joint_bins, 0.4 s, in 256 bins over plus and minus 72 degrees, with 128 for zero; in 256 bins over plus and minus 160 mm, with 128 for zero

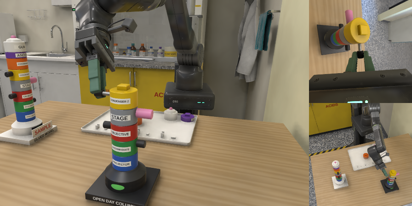R joints 20 57 39 31 52 -119, 829 -239 222, 63 21 -75, 77 -13 62, 15. Torso joints 480. Base. Camera 1275 -80 331, -95 -8 -28, -9 100 1

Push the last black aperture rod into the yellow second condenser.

125 127 130 127 126 130 33 128 128 128 128
